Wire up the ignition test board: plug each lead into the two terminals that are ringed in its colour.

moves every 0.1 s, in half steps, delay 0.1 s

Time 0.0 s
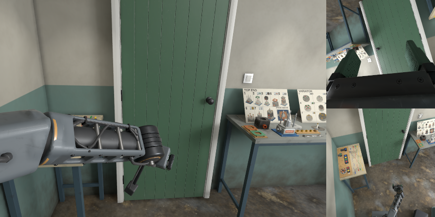C520 R501597387505566575403485521094e447538287

hold
E491503
E468510
E435521
E401531
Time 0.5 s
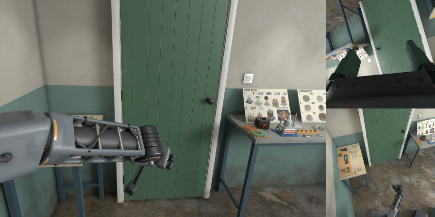C520 R501597387505566575403485521094e447538287

E375539
E361544
E362544
E377539
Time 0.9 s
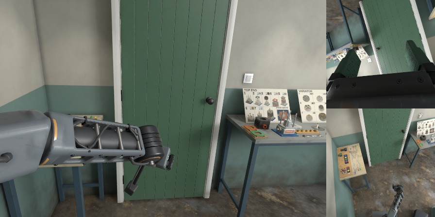C520 R501597387505566575403485521094e447538287

E404530
E440519
hold
hold
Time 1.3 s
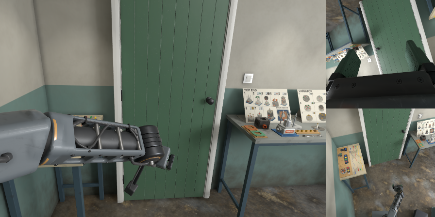C520 R501597387505566575403485521094e447538287

hold
hold
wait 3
B506500492
B516500478
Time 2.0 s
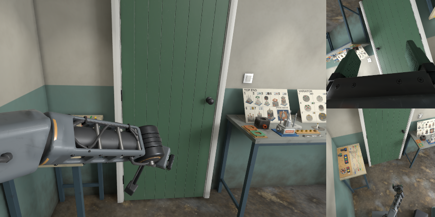C520 R501597387505566575403485521094e447538288

B529499461
R503502503 B539498446
B546497437
R503500500 B550497433
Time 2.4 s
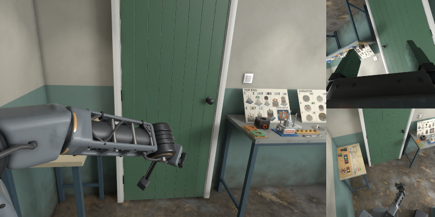C520 R513597392513566574406485530094e450538298

B552497432
B549497436
B543498444
B535498456
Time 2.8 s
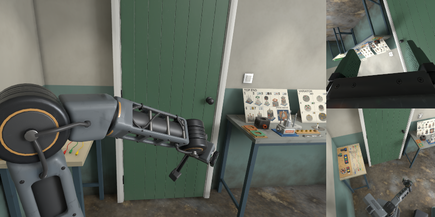C520 R541597398528567569414485549094e459538319

R498500499 B524499469
B511499486
R496498498 B504500499
B506500502
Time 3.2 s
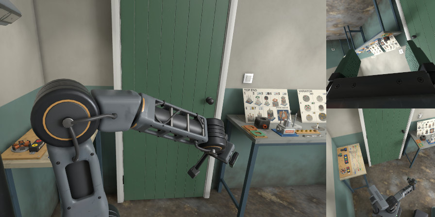C520 R554597400534567566419485557094e465538329

B512500501
B518500500
R500500500 B524500499
B529500500
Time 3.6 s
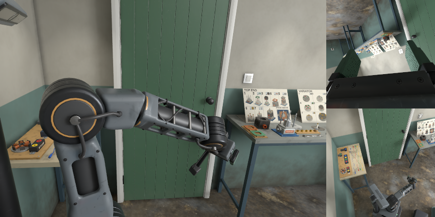C520 R556597404534566566419485557094e468538333

B534500500
B539500500
B543500500
B548500500
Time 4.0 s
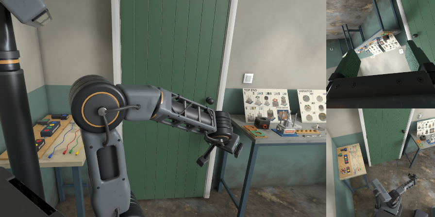C520 R564597416534566566419485557094e475538345

B553500500
B557500500
B560500501
B563500501
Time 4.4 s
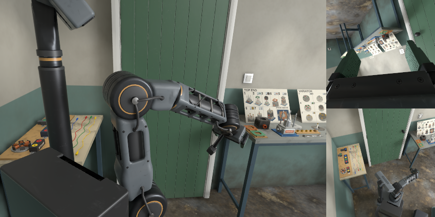C520 R576597435534566566419485557094e487538364

B566500500
B568500500
B571500500
B572500500
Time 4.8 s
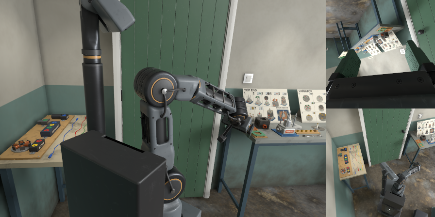C520 R593597462534566566419485557094e506538395

B573500500
B574500500
B575500500
B574500500
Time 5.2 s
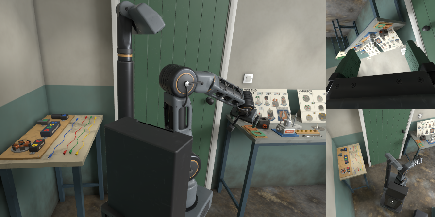C520 R609597490534566566419485557094e523538422

B575500500
B573500500
B572500500
B570500500
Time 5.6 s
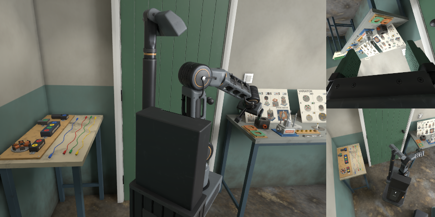C520 R624597513534566566419485557094e536538442

B568500500
B566500500
B562500500
B559500500
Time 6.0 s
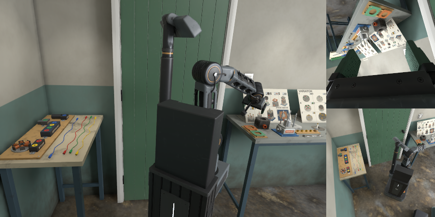C520 R640597539534566566419485557094e552538467

B555500500
B552500500
B547500500
B543500500
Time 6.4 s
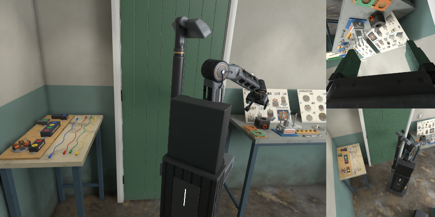C520 R653597559534567566419485557094e564538488

B537500500
B532500500
B527500500
B523500500
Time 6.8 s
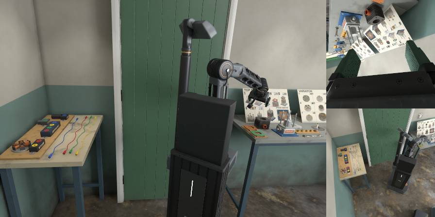C520 R661597573534567566419485557094e573538502

B517500500
B511500500
hold
B501500502
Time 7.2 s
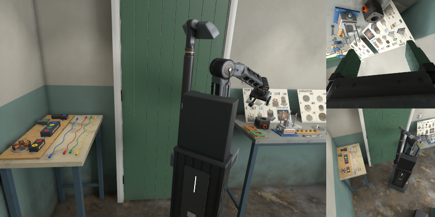C520 R666597580534567566419485557094e577538509

B500500507
B501500514
B502500522
R499500502 B502500530
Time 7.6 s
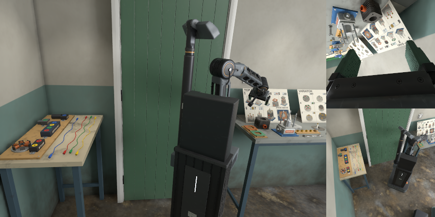C520 R664597582533566567418485555094e577538509

B502500537
B502500542
B503500547
B504500553
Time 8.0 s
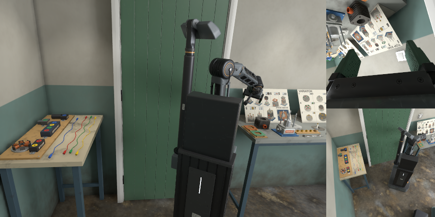C520 R656597591526566570413485546094e577538510

B504500559
B504500564
R498500499 B505500569
B505500572
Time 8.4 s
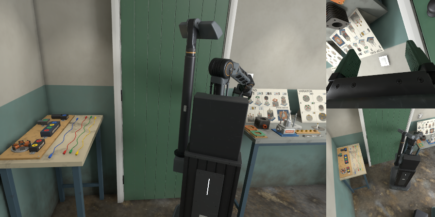C520 R640597605513566574406485531094e576538511

R499500501 B505500576
B505500580
B505500582
B505500583
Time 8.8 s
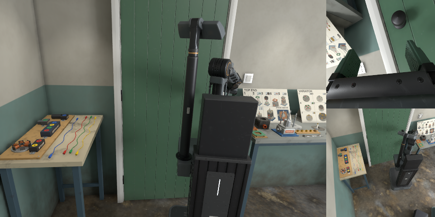C520 R615597618496566575402485509094e575538512

B506500585
B506500586
B506500588
B506500587
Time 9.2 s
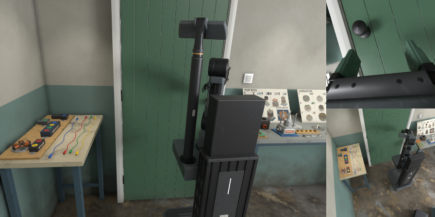C520 R586597626478566571402485484094e573538513

B506500585
B505500583
B505500581
B505500578
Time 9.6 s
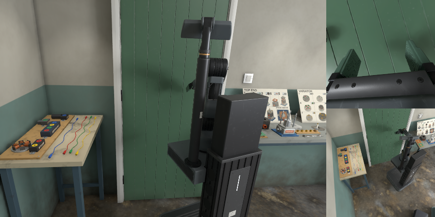C520 R556597626461566564410485460094e571538513

B505500574
B505500571
B505500567
B505500561
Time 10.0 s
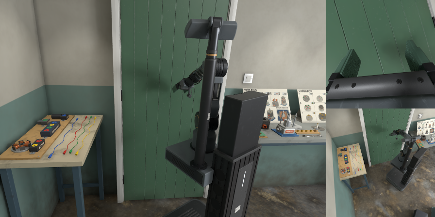C520 R529597619448566553421485441094e570538513

B504500556
B503500549
R502500501 B503500543
B503500537
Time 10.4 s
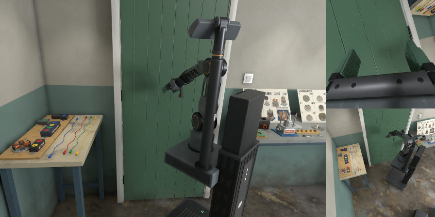C520 R509597610439566543433485427094e568538513

B502500531
B502500524
B501500517
R501500503 B501500510
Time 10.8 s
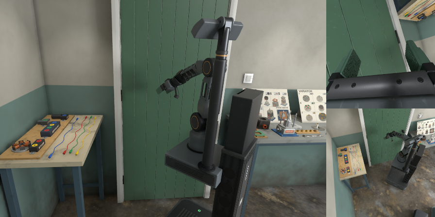C520 R501597605435566538439485422094e568538513

B501500504
B506500504
B515500510
B525500519
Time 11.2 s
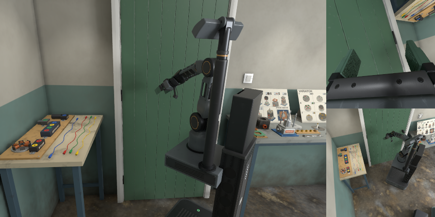C520 R499597604435566536441485421094e567538513

B534500528
R498500499 B543501535
B550502540
B556502544
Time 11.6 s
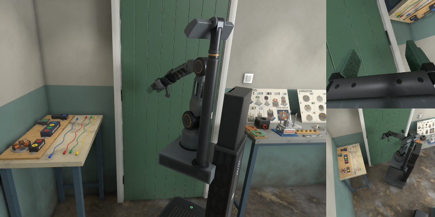C520 R481597606432566532446485417094e555538520

R498500499 B561503547
B566503550
B568504552
R500500500 B570504552
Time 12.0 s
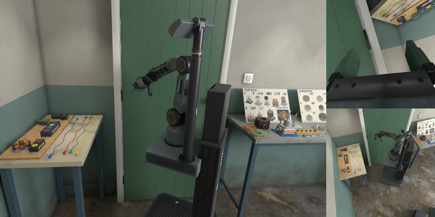C520 R442597605428566521459485410094e525538533

B570504552
B568504548
B565504547
B563503544
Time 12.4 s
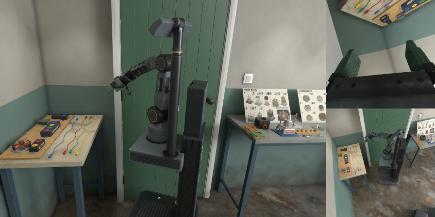C520 R404597598426566510474485405094e498538540

B557503539
B551502535
B543502531
B535502524
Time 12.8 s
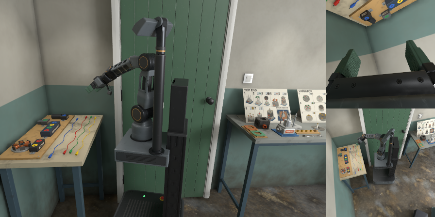C520 R377597589425567502484485402094e480538542

B526501518
R504498502 B516501509
B507501503
hold
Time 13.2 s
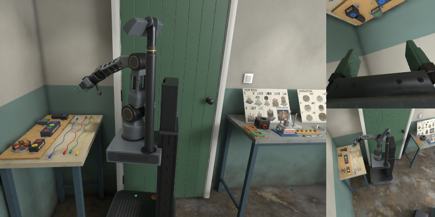C520 R362597584425567497490485402094e468538542

R500500500
hold
hold
hold
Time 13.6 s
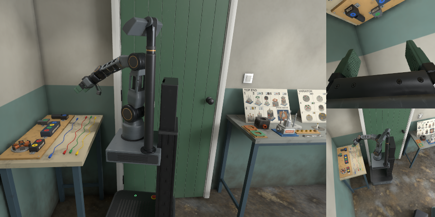C520 R362597584425566497490485402094e468538542

R501502497500492500460 B500500500
R499504491499484503460
R497510481499474506460
R497516466499468506500
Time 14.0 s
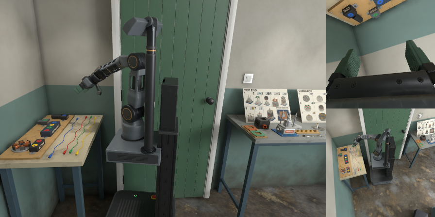C520 R362597583425566493496485401094e467538542

R496520455499464506500
R495526446499464506460
R494530437499464506460
R492532431499464506462
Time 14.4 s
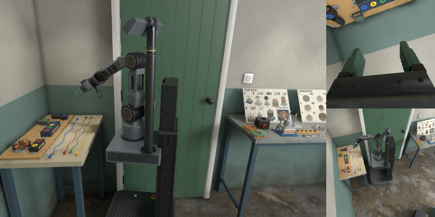C520 R362602574427563473521484404068e464537545

R492536423499464506500
R493538421497464507500
R493540418497464507500
R494542415499464506500
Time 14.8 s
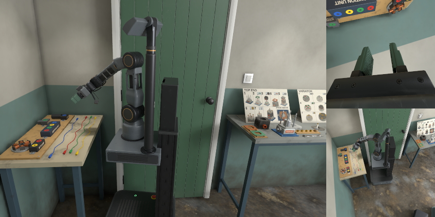C520 R360609558434559454547485413032e459537548

R492542412499464506500
R492542412499466506500
R493544411499464506500
R493544411499464506500
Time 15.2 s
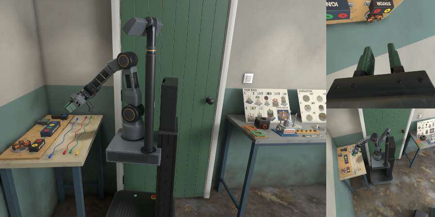C520 R358619539446556437569487429030e449538551

R492544412497464507500
R493546413497464507500
R494546415499464506500
R495544417499464506500
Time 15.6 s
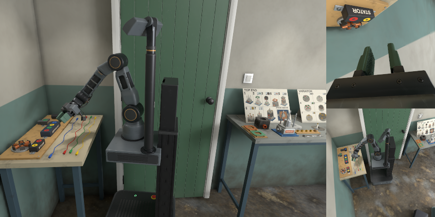C520 R357630518465553423588490453030e431543550

R494544420499464506500
R495544424499466506500
R496542428499464506500
R494542434500464507500
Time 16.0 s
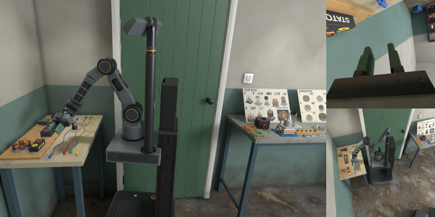C520 R356638502481551416596493475030e420548546

R496542443500464507500
R498538453499466506500
R499532467498472504500
R500526478498478504500
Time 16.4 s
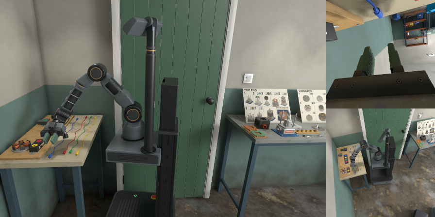C520 R355647490502551414600498501030e408557540

R499522488499486503500
R498520494
R501512497500498500500
hold
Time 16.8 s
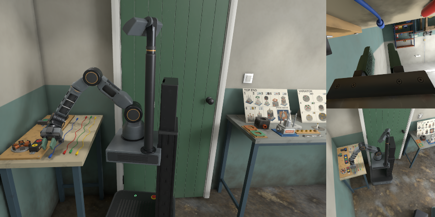C520 R355652486511550414599500513030e403562538

hold
hold
R506508501500500500492
R511516502500498500500
R511526502
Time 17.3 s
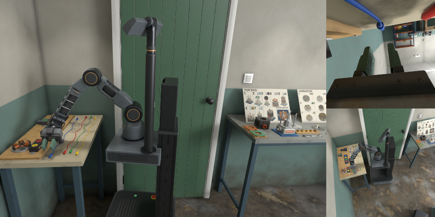C520 R355653486512550414599500513030e403562538

R506532501500498500500
R503532501
R501524502
R501516502
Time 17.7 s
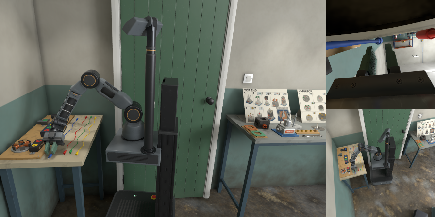C520 R357659486513550414599500515022e400566538

R500510500
hold
hold
R500500500500500500478
hold
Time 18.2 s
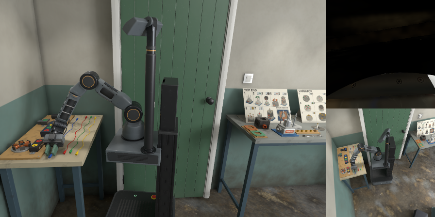C520 R357662487513550414599500515022e399567538

hold
hold
hold
hold
hold
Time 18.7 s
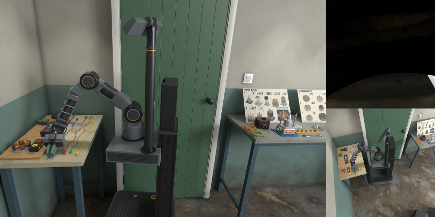C520 R357662487513550414599500515011e399567538

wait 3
R498484504504500502500
R495466511509498503500
R489460524519494507500
R486462536527492511500
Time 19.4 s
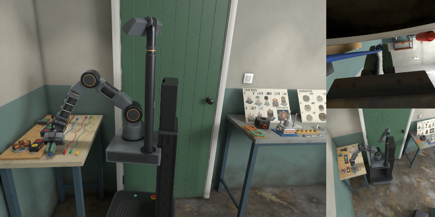C520 R357658488513553416599501515011e401564538

R481466547532492515500
R478470553534492516500
R476474557533490514500
R473476561533490514500
